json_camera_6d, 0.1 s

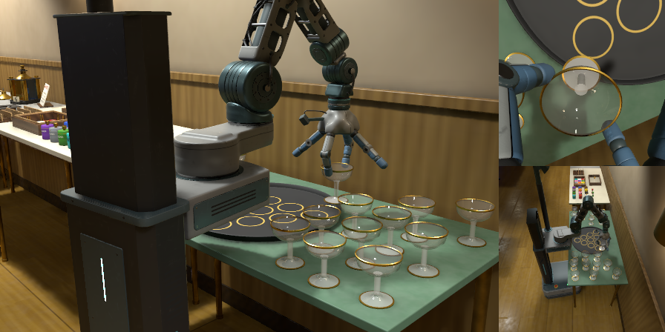R 243 0 1445, 2 97 26, 57 -22 79, 82, tips 0 -52 157, 130 0 132, 0 48 158, -130 0 132. Base. Camera 1227, -2 -97 -26
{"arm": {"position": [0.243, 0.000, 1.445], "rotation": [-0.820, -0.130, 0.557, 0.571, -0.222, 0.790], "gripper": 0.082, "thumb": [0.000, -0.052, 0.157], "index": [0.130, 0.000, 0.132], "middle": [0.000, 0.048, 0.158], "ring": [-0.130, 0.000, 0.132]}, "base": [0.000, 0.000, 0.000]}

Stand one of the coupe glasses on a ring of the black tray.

{"arm": {"position": [0.205, 0.002, 1.452], "rotation": [-0.821, -0.134, 0.555, 0.571, -0.217, 0.792], "gripper": 0.067, "thumb": [0.000, -0.047, 0.156], "index": [0.130, 0.000, 0.132], "middle": [0.000, 0.041, 0.157], "ring": [-0.130, 0.000, 0.132]}, "base": [0.000, 0.000, 0.000]}
